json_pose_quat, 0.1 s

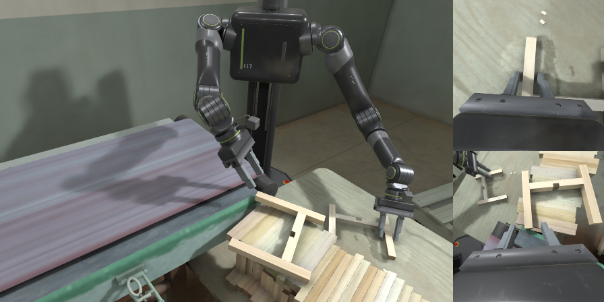R 698 19 298, 13 56 -82, 97 -26 -2, 52. L 562 480 18, 56 -7 -83, -13 -99 0, 37. Camera 1355 38 797, -83 -12 -54, -16 99 2
{"right": {"position": [0.698, 0.019, 0.298], "rotation": [0.192, -0.758, -0.579, -0.232], "gripper": 0.052}, "left": {"position": [0.562, 0.480, 0.018], "rotation": [0.019, 0.954, -0.062, 0.293], "gripper": 0.037}}

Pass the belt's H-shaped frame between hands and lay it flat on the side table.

{"left": {"gripper": 0.045}}
